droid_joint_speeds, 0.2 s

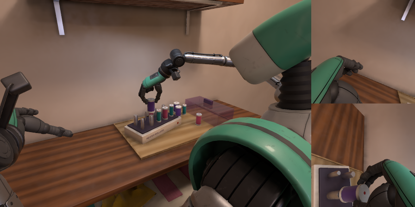R joints 124 30 -95 91 89 -60 5, 601 -10 181, 24 -16 -96, 57 82 0, 27, tips 15 25 124, 23 67 125, 6 68 125, -10 43 56, -22 42 51. L joints 25 37 52 121 79 -88 42, 450 409 260, 49 -73 -48, -87 -43 -24, 96, tips 15 12 123, 21 -106 124, 4 -106 125, -13 -107 122, -28 -104 102. Torso joints 169. Base. Camera -8 452 452, 73 -59 -35, -63 -78 -1

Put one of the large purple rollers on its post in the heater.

[-0.07, 0.03, -0.14, 0.10, -0.12, 0.17, 0.10, 0.87, 0.000, 0.000, 0.000, 0.000, 0.000, 0.000, 0.000, 0.000, 0.000, 0.000, 0.000, 0.000, 0.000, 0.000, 0.000, -0.01, -0.01, 0.01, 0.01, 0.00, 0.00, -0.01, 0.00, 0.000, 0.000, 0.000, 0.000, 0.000, 0.000, 0.000, 0.000, 0.000, 0.000, 0.000, 0.000, 0.000, 0.000, 0.000, 0.003, 0.000, 0.000, 0.00]
